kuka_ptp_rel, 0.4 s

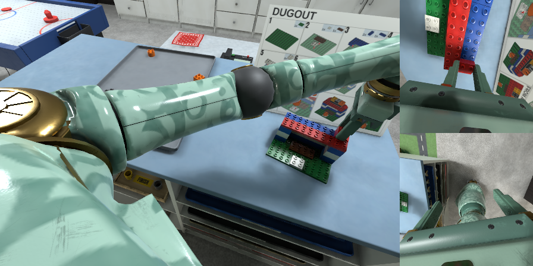R joints 156 75 -97 129 -113 149 -141, 337 -323 296, 0 0 -100, -63 -78 0, 110. L joints 91 -3 -50 47 101 -136 -164, 657 49 88, 0 1 -100, 96 28 0, 30. Torso joints 179. Base. Head 50 51. Camera 188 58 445, 41 48 -78, 76 -65 0

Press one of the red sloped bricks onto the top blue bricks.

R: PTP_REL {A1 0.16, A2 0.14, A3 0.17, A4 0.32, A5 0.14, A6 0.13, A7 0.17}
L: PTP_REL {A1 0.27, A2 1.37, A3 0.35, A4 3.67, A5 2.63, A6 -2.15, A7 3.14}
L: GRIP(40.4)
